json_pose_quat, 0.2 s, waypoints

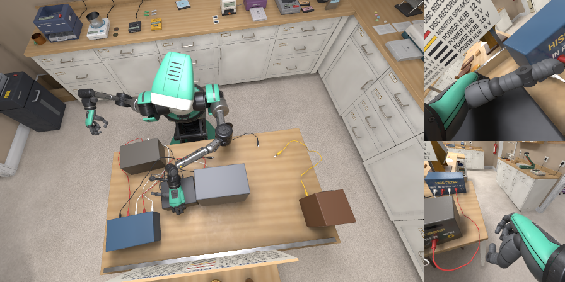R 251 -462 154, 28 39 -88, 82 -57 1, 14, tips 17 26 107, 17 68 107, 6 43 74, -10 40 66, -21 39 60. L 712 -51 76, 20 0 -98, -98 -1 -20, 53, tips 122 -2 32, 21 -66 123, 4 -74 126, -13 -75 121, -27 -67 109. Base. Camera 851 173 1110, -43 -1 -90, 10 99 -5
{"right": {"position": [0.251, -0.462, 0.154], "rotation": [0.111, -0.858, -0.449, -0.223], "gripper": 0.014, "thumb": [0.017, 0.026, 0.107], "index": [0.017, 0.068, 0.107], "middle": [0.006, 0.043, 0.074], "ring": [-0.010, 0.040, 0.066], "little": [-0.021, 0.039, 0.060]}, "left": {"position": [0.712, -0.051, 0.076], "rotation": [0.069, -0.708, 0.699, -0.071], "gripper": 0.053, "thumb": [0.122, -0.002, 0.032], "index": [0.021, -0.066, 0.123], "middle": [0.004, -0.074, 0.126], "ring": [-0.013, -0.075, 0.121], "little": [-0.027, -0.067, 0.109]}, "base": [0.000, 0.000, 0.000]}

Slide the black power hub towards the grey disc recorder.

{"right": {"position": [0.251, -0.462, 0.155], "thumb": [0.016, 0.026, 0.107], "middle": [0.006, 0.043, 0.073]}, "left": {"position": [0.718, -0.050, 0.099], "rotation": [0.070, -0.708, 0.699, -0.072], "thumb": [0.122, 0.000, 0.032], "index": [0.020, -0.066, 0.123], "little": [-0.025, -0.067, 0.109]}, "base": [0.001, 0.000, 0.000]}
